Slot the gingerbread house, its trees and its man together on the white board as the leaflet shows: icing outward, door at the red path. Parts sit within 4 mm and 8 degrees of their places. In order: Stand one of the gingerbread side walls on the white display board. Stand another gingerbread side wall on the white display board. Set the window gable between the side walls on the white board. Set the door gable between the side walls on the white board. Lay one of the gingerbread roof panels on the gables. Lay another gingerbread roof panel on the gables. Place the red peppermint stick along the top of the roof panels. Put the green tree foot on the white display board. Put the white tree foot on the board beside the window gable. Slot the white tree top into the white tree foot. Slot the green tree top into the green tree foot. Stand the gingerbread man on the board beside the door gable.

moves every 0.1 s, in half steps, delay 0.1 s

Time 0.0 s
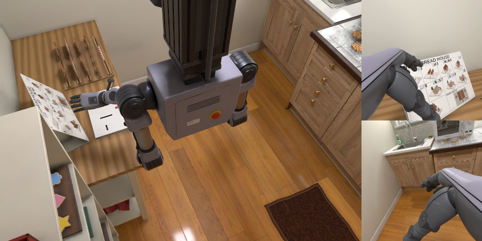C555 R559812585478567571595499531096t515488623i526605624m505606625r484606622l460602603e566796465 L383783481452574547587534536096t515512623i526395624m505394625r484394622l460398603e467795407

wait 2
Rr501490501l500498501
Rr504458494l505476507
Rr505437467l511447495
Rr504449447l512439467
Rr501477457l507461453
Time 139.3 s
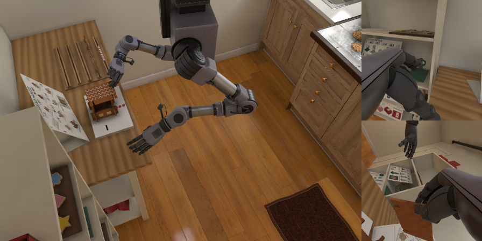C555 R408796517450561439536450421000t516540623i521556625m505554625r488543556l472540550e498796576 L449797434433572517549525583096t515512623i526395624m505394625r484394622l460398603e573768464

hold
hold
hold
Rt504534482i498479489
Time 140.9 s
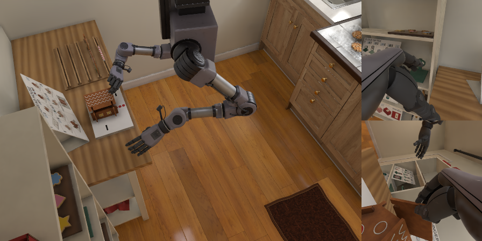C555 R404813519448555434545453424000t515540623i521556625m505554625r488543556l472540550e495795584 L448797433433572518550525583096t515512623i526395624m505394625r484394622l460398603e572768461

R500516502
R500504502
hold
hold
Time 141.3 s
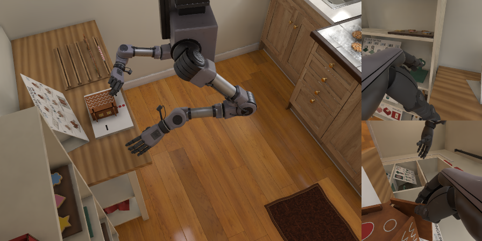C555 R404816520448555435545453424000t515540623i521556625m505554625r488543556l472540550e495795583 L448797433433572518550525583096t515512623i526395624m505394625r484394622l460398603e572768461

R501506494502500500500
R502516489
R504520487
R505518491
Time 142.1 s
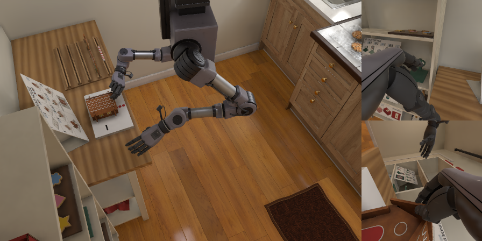C555 R405821517449555434545451425000t515540623i521556625m505554625r488543556l472540550e495796580 L448797433433572518550525583096t515512623i526395624m505394625r484394622l460398603e572768461

R498504502491500497500
R499504504491500497500
R499504504493500497500
R498504502493500497500
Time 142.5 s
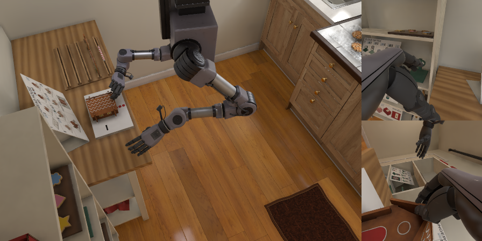C555 R405822518450552431543445428000t515540623i521556625m505554625r488543556l472540550e494795583 L448797433433572518550525583096t515512623i526395624m505394625r484394622l460398603e572768461

R500506502491500497500
R501504504491500497500
R499502504493500497500
R496502503493500497500
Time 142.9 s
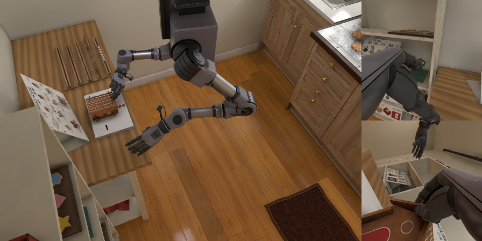C555 R405823518451549427542440432000t515540623i521556625m505554625r488543556l472540550e492795585 L448797433433572518550525583096t515512623i526395624m505394625r484394622l460398603e572768461

R498504502493500497500
R499504504491500497500
R499502504492500499500
R498504502494500499500
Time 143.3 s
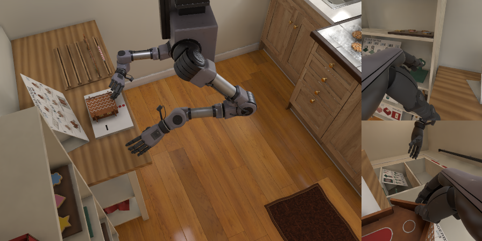C555 R404823519452545425541435435000t515540623i521556625m505554625r488543556l472540550e491795587 L448797433433572518550525583096t515512623i526395624m505394625r484394622l460398603e572768461

R500504502493500497500
R500504502493500497500
hold
hold
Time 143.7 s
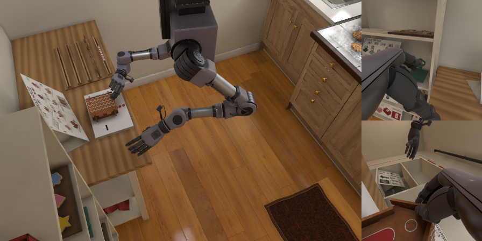C555 R404824519453543423539432438000t515540623i521556625m505554625r488543556l472540550e490795587 L448797433433572518550525583096t515512623i526395624m505394625r484394622l460398603e572768461

hold
Rt502518493i499489495m500490495
Rt500499500i500499500m500499500
Ri500501500m500501500
hold
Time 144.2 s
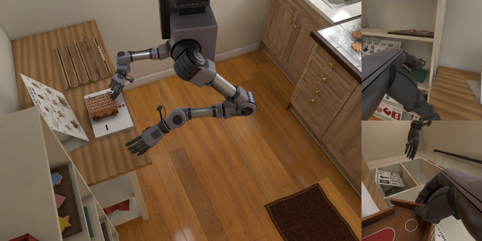C555 R404824519453543423539432438003t515538624i521557625m505555625r488543556l472540550e490795587 L448797433433572518550525583096t515512623i526395624m505394625r484394622l460398603e572768461

Rt500500499i500501499m500501499
Ri500501500m500501500
Rt500496500i500505500m500505500
Rt499493500i501506500m500506500r500498505l500499504
Rt500493501r500499505l501498506
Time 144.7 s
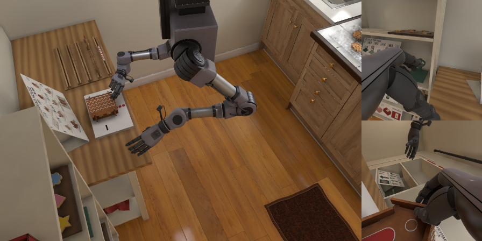C555 R404824519453543423539432438010t515535623i522560625m505559625r488543556l472540550e490795587 L448797433433572518550525583096t515512623i526395624m505394625r484394622l460398603e572768461

Rt500496501i500502500r500500506l501498507
Ri500500501r500499505
Rr500499504l500500503
Rr500499503l500500502
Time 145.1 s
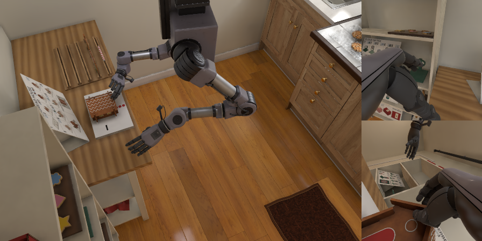C555 R404824519453543423539432438018t515531624i522564625m505562625r489541563l473538558e490795587 L448797433433572518550525583096t515512623i526395624m505394625r484394622l460398603e572768461

hold
R509502503
R524502510
R531498527501504496500
R522494547504510489500t500501500
